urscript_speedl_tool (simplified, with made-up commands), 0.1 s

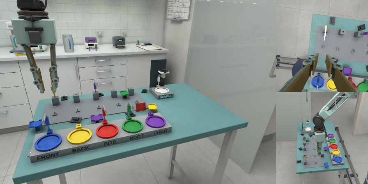R -347 260 625, 0 100 -1, 94 0 34, 30. Base. Camera 411, 1 41 91, 100 -2 0

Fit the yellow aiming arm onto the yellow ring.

speedl(in_tool([0.242, -0.001, -0.010, 0.00, 0.00, 0.00]), a=5)
rq_move(212)
set_base([0.000, 0.000, 0.00])
